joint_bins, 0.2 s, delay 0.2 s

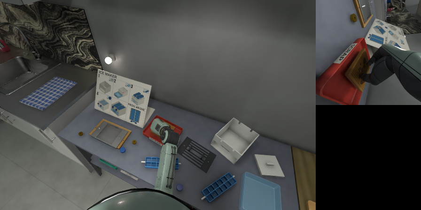R joints 29 4 98 26 -54 -87, 624 -227 65, 42 -52 -75, 78 62 1, 19, tips 20 31 148, 20 83 150, 8 54 76, -14 52 67. Torso joints 721. Base. Head -18 47. Camera 106 -25 881, 65 -21 -73, -31 -95 0

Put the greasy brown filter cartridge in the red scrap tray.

128 128 122 130 132 124 8 127 126 128 128 130 129 128 128 128 128 128 128 128 128 128 128 128 128
